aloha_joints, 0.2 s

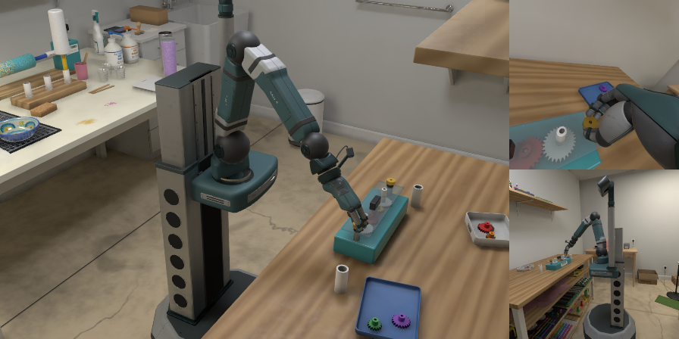R joints 20 4 127 6 35, 538 -142 115, 28 26 -92, 68 -73 0, 19, tips 11 30 123, 25 62 124, 7 64 125. Torso joints 486. Base. Camera 861 -1313 925, -42 77 -48, 88 48 0
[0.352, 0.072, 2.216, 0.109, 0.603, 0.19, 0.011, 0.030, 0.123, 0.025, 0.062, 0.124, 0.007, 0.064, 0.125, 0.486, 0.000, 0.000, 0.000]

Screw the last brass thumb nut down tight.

[0.357, 0.070, 2.223, 0.102, 0.625, 0.03, 0.019, 0.053, 0.115, 0.022, 0.051, 0.121, 0.006, 0.050, 0.119, 0.486, 0.000, 0.000, 0.000]
